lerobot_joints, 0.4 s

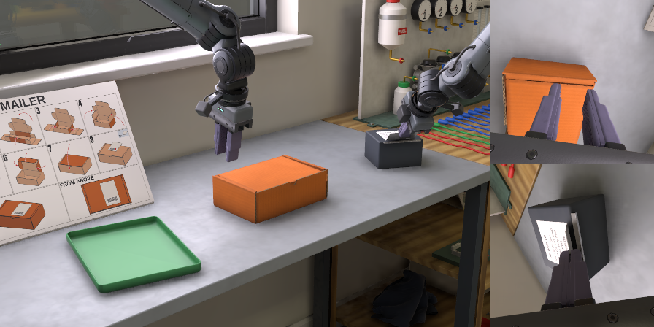R joints 3 58 -76 94 39 -37 -17, 350 -390 105, 69 -20 -70, -67 19 -71, 0. L joints 65 28 -123 108 -47 -47 87, 301 131 147, 22 0 -98, 95 25 21, 28. Torso joints 764. Base. Camera -1128 787 659, 85 -42 -32, -44 -90 -1
{"right_j1.pos": 3.2, "right_j2.pos": 57.6, "right_j3.pos": -75.7, "right_j4.pos": 93.9, "right_j5.pos": 38.7, "right_j6.pos": -37.2, "right_j7.pos": -16.8, "right_grip.pos": 0, "left_j1.pos": 64.6, "left_j2.pos": 27.6, "left_j3.pos": -123.4, "left_j4.pos": 108.4, "left_j5.pos": -47.4, "left_j6.pos": -46.8, "left_j7.pos": 87.0, "left_grip.pos": 30, "t1.pos": 764.1, "forward.pos": 0.0, "left.pos": 0.0, "turn_left.pos": 0.0}

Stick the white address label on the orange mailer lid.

{"right_j1.pos": 4.6, "right_j2.pos": 64.6, "right_j3.pos": -72.6, "right_j4.pos": 103.8, "right_j5.pos": 33.3, "right_j6.pos": -41.9, "right_j7.pos": -15.5, "right_grip.pos": 1, "left_j1.pos": 64.6, "left_j2.pos": 27.7, "left_j3.pos": -123.4, "left_j4.pos": 108.4, "left_j5.pos": -47.4, "left_j6.pos": -46.7, "left_j7.pos": 87.0, "left_grip.pos": 30, "t1.pos": 764.2, "forward.pos": 0.0, "left.pos": 0.0, "turn_left.pos": 0.0}
